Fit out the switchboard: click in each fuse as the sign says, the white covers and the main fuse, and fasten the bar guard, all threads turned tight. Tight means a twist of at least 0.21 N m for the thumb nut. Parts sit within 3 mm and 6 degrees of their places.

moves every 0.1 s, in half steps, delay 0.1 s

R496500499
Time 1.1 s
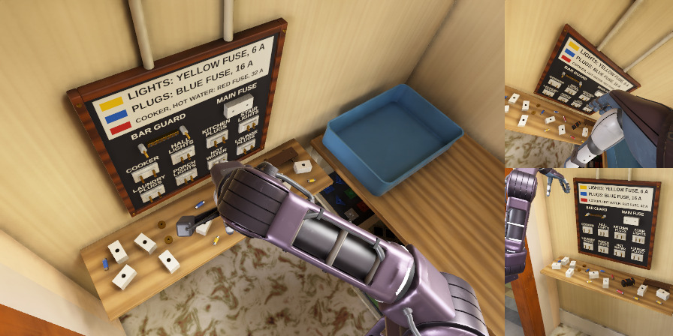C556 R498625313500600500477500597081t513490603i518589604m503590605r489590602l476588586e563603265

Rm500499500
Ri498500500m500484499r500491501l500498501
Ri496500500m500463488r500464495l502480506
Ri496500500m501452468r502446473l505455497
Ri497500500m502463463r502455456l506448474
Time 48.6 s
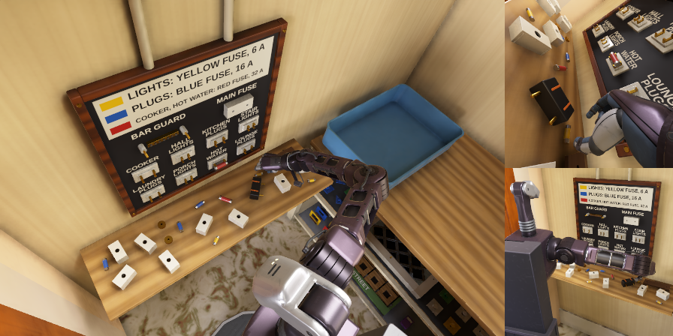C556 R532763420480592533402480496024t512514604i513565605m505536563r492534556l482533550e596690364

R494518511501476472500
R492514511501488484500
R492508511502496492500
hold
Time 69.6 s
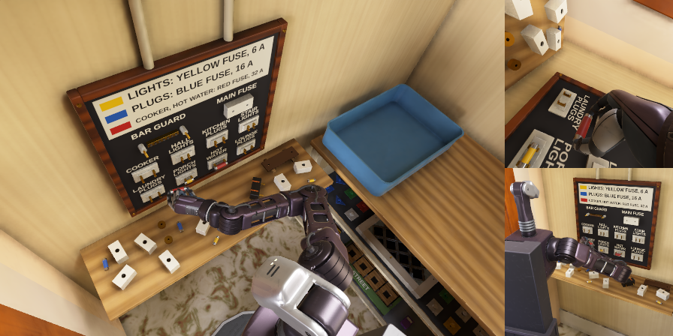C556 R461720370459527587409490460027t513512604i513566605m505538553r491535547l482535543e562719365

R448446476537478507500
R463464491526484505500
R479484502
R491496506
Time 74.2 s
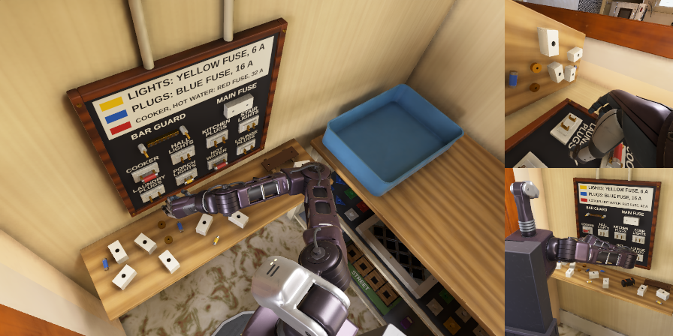C556 R461728366446552566429515431041t513503604i513576605m505537562r492534555l482532550e563701374

R576586476457478459500
R581588471457478459500
R582590467457476459500
R580586467459476459500
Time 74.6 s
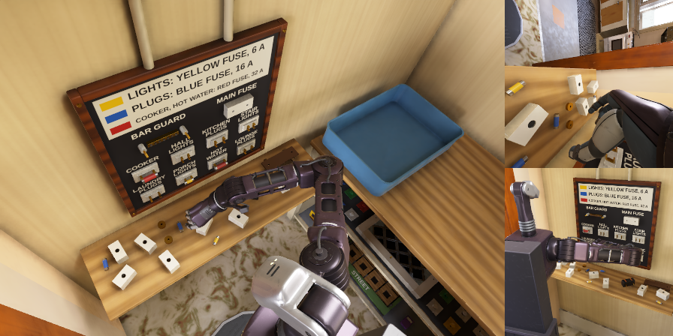C556 R477747361458582539445510417041t513503604i513576605m505537562r492534556l482532550e570695374

R565576470468480467500
R545560476478486477500
R523540484488494488500
R507524493
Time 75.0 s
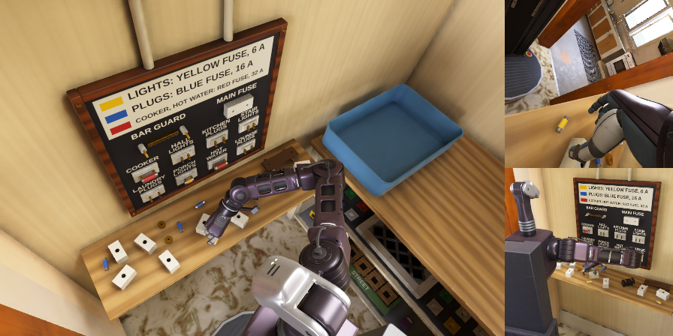C556 R491763355474596513459501409041t513503604i513576605m505537562r492534556l482532550e571698373

R500510498
hold
hold
hold
hold
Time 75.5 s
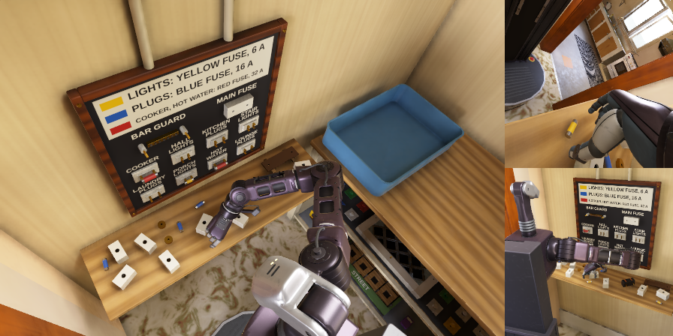C556 R492766354476597511459500409041t513503604i513576605m505537562r492534556l482532550e571699373

R501506496500498500500t500505500i500494500
R501514494
R501522494500498500500
R501526496t500504500i500495500
R498526498i500495500e490506500
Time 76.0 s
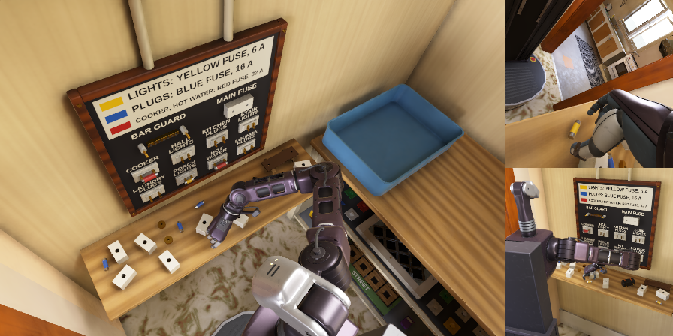C556 R492769353476597510460500408034t513507604i513570605m505537562r492534556l482532550e570701372

R496522499t500504500i500495500
R496514501t500504500i500495500
R498508500t500505500i500495500
Rt500504500i500495500
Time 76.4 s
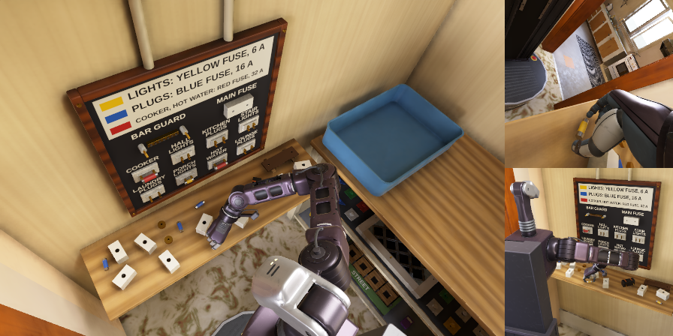C556 R492774354476597510460500408028t513511604i513565605m505537562r492534556l482532550e568702372

R498500498t500504500i500495500
Rt500504500i500495500
Rt500504500i500495500
Rt500504500i500495500
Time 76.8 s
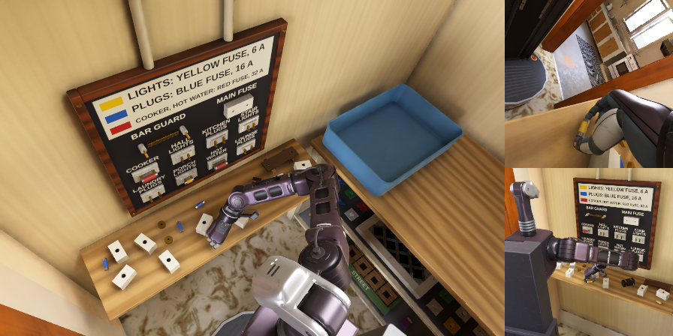C556 R492774354476597510460500408020t513515604i513559605m505537562r492534556l482532550e568702372

Rt500507499i501493498
Rt501523494i503478492m500500498r500500498l500501498
Rt504536486i506467483m500500497l501500498
Rt504539482i506465480r500500497
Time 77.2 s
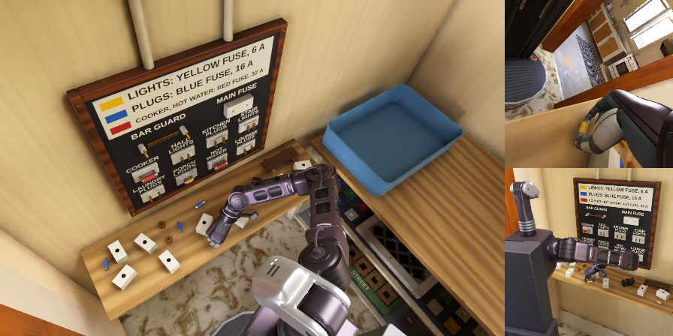C556 R492774354476597510460500408017t513517605i513556605m505537562r492534555l482533550e568702372

Rt504540482i507464480m500500497l501500498
Rr500500498
Ri507463479m500500497r500500498l500500498
Rt506539482r500500498l500500498
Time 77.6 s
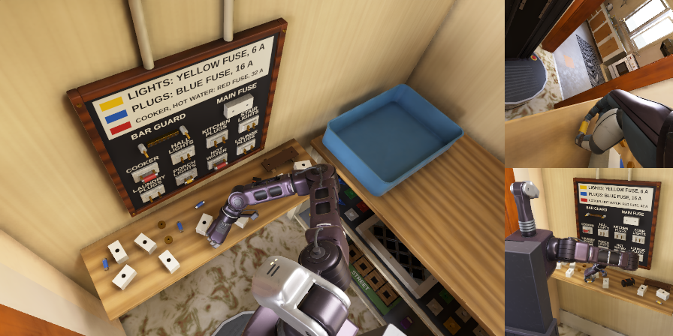C556 R492774354476597510460500408015t512519604i513556605m505537558r492534552l483533547e568702372

Rt503521494i503479493m500500499r500500499l500500499
Rt501500500i501500500m500500501r500500501l500500501
Rt499498500i500502500m500500502
Rt500496500i500504500
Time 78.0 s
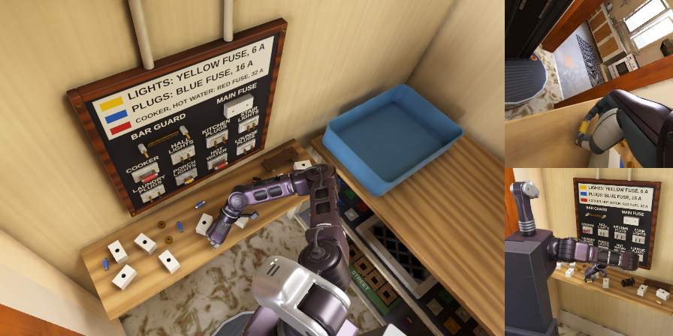C556 R492774354476597510460500408017t512518604i513557605m505537556r492533551l482533546e568702372

Rt500494500i500506500m500500502r500500501l500500501
Rt500496500i499507500m500500503r500500502l500500501
Rt500499500i499503500m500500503l500500501
Rm500500503r500500502l500500501
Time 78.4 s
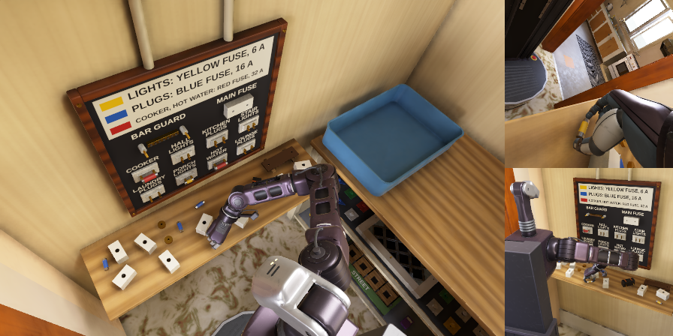C556 R492774354476597510460500408025t512512605i513563605m505537559r492533553l482533547e568702372

Rt500502500i500499500l500500501
R498502500r500500501l500500501
R498502502r500500501l500500501
R498502500l500500501
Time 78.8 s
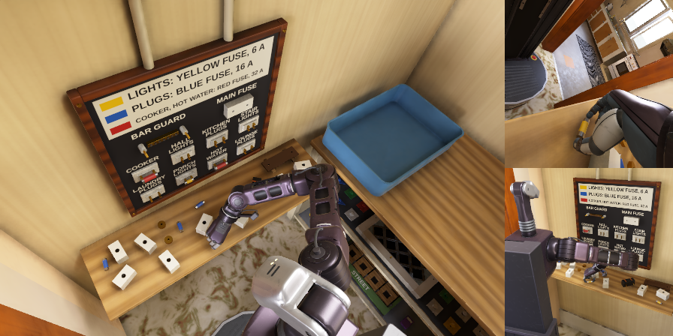C556 R492774354476597510460500408024t512514605i513564605m505537562r492533555l482533549e568702372

hold
Rl501500501
hold
Rt501501500
hold
Rt501505500i500495500
hold
Rt500505500
Rt500505500i500495500
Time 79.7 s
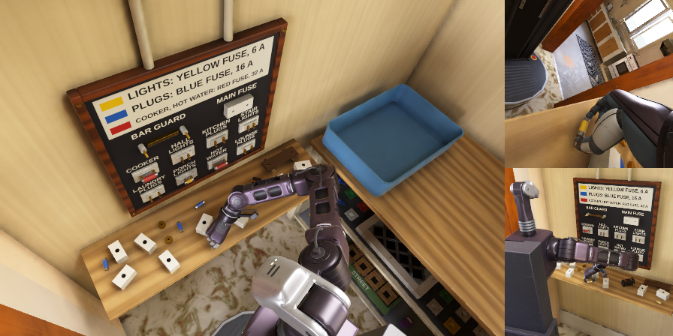C556 R491774354476597510460500408020t512516605i512561605m505537562r492533555l483533550e568703372

Rt500505500i500495500
Rt501507499i501493499
Rt502522493i503478493m500500498r500501498l500500498
Rt504535485i506466484m500500497r500500497
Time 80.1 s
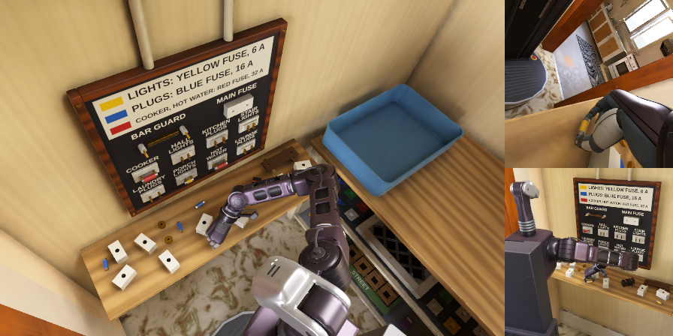C556 R491774354476597510460500408018t512518605i512560606m505537562r492533555l483533550e568703372

Rt505538481i507463480
Rt504536484i507464482m500500497r500500498l501500498
Rt505538482i508461479r500500498
Rm500500497r500500498l501500498
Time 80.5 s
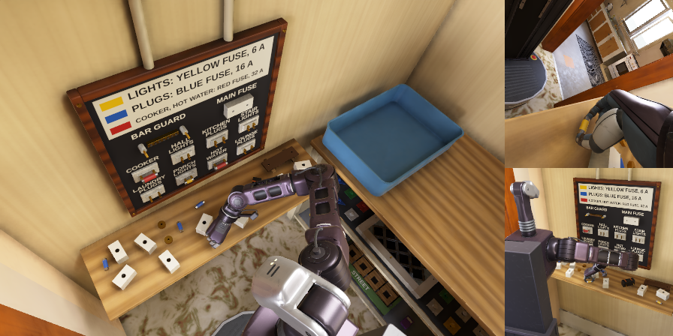C556 R491774354476597510460500408014t512521604i513559605m506537559r492533553l482533548e568703372

Rt505538481r500500498l500500498
Rm500500497r500500498l500500498
R498494500t503531487i506468485r500500498l500500498
R498480500t504533486i507466484m500500498r500500498
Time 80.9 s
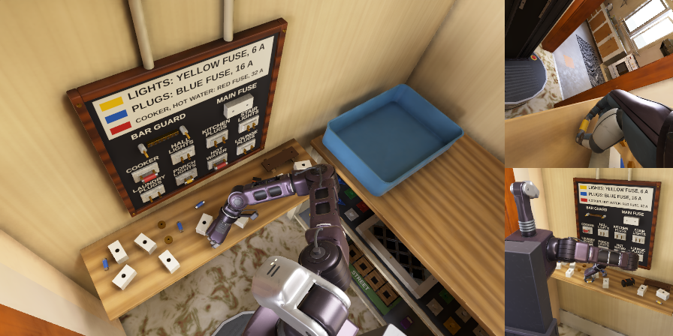C556 R491774354476597510460500408014t513521604i512559605m506537555r492533550l483533545e568703372

R496462501506502503500t503526491i505472489m500500498r499501498l500501498
R493446505513504509500t501518495i503480494
R486434511521508516500m500501498
R480430520530514524500m500501499r500501499l500501500
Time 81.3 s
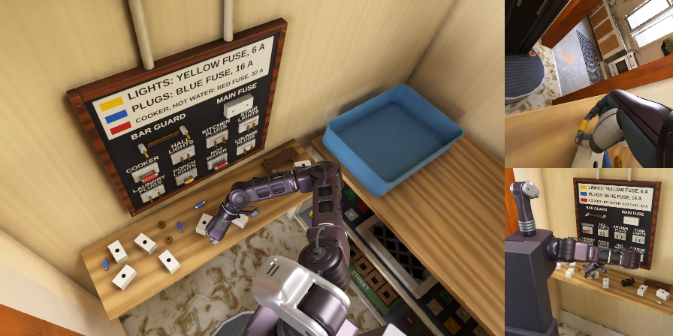C556 R490766355472595517458504409015t513520605i512558605m506537553r492534548l482534543e570699373

R477426526537518532500
R472420531537520538500
R471414535537520542500
R470408539536520544500t502522494i503478493r500501500
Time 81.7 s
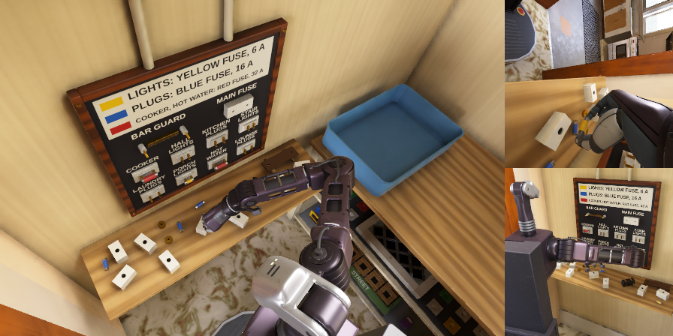C556 R485750362456579543445514418016t512519604i512558605m506538552r492535547l482535543e577693373

R472402541534520545500t503526491i504475490
R472398541533520549500t503530489i505471488
R474394542531520549500t504533486i506468485
R475390542531522549500t505537484i507465483
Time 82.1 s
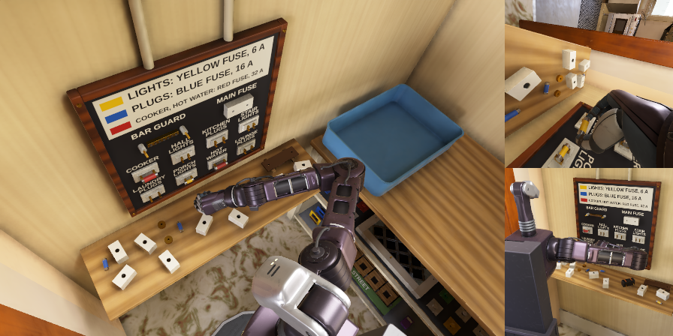C556 R479728372443548566429512430016t512520604i513558605m506538552r492536547l482535543e583692371

R475400542526522544500t505539481i506462479
R479422537520518534500
R482452529514512521500
R486478520
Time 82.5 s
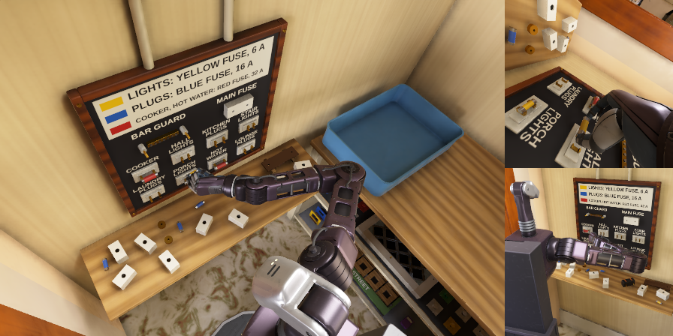C556 R474709381443521580419501442015t512521604i513558605m506538552r492536547l482535543e583695370

R490494510t505532487i505467485r500501499l500501499
Rt504524492i503474491m500500499
R498500500t503519495i502480494
Rm499500500
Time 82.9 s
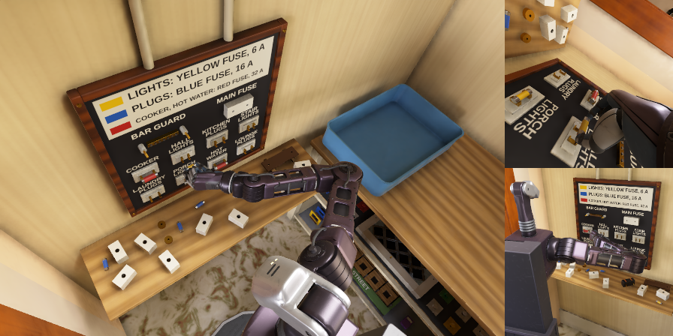C556 R473707383444518581418500443015t513520604i512559605m506538552r492536547l482536542e582696370

Rm500500501
hold
hold
R495500503
R492498509500500502500
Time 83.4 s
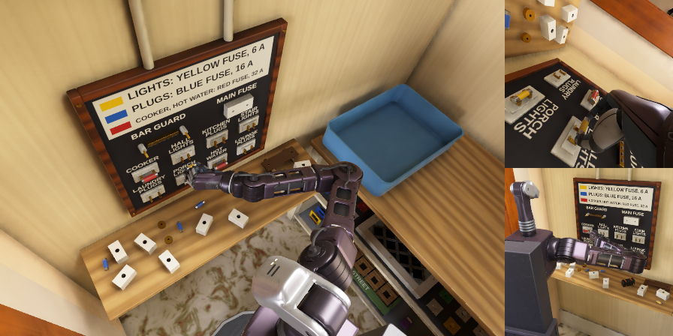C556 R473707383444518581418500443016t513519605i512558605m506538552r492536547l482536542e582696370

R489498514
R488498518500500502500
R488500518
R489500514
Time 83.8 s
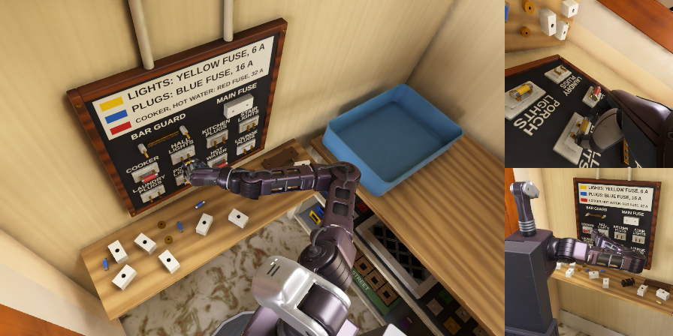C556 R471707387444517581418499443016t513519605i512558605m506538552r492536547l482536542e581697370

R489498512
R492498511
R492500511t501522493i504478492
R489500514500500500500t501526491i504474490
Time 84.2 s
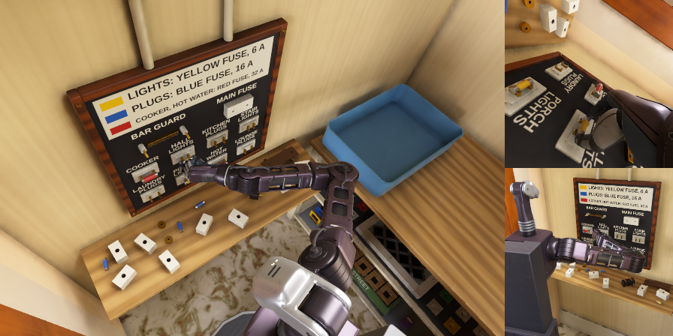C556 R469707389443517581418499443016t513520605i512558605m506538552r492536547l482536542e579697371

R489500516t502530489i505471488
R491502517500500500500t502533486i505468485
R491502515t502536483i504465482
Rt503539481i506462480
